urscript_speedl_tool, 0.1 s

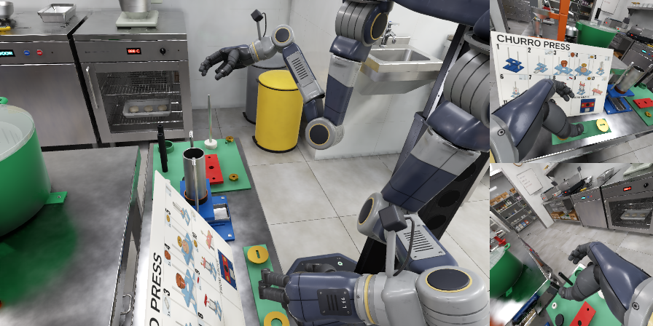R -89 341 928, -65 48 -59, -64 7 76, 60, tips 15 9 125, 23 84 125, 7 84 126, -10 40 66, -22 40 59. L 91 451 315, -20 67 72, 96 0 27, 59, tips 15 -9 124, 23 -84 125, 6 -84 125, -10 -41 66, -21 -39 60. Base. Camera 643, 2 59 81, 100 -4 0

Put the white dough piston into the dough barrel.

speedl(in_tool([-0.079, 0.129, -0.132, 0.31, 0.35, -0.30]), a=5) # right
rq_move(95) # right
set_thumb([0.000, 0.000, 0.000]) # right
set_index([0.000, 0.000, 0.000]) # right
set_middle([0.000, 0.000, 0.000]) # right
set_ring([0.000, 0.000, 0.000]) # right
set_little([0.000, 0.000, 0.000]) # right
speedl(in_tool([0.000, 0.000, 0.000, 0.00, 0.00, 0.00]), a=5) # left
rq_move(98) # left
set_thumb([0.000, 0.000, 0.000]) # left
set_index([0.000, 0.000, 0.000]) # left
set_middle([0.000, 0.000, 0.000]) # left
set_ring([0.000, 0.000, 0.000]) # left
set_little([0.000, 0.000, 0.000]) # left
set_base([0.000, 0.000, 0.00])
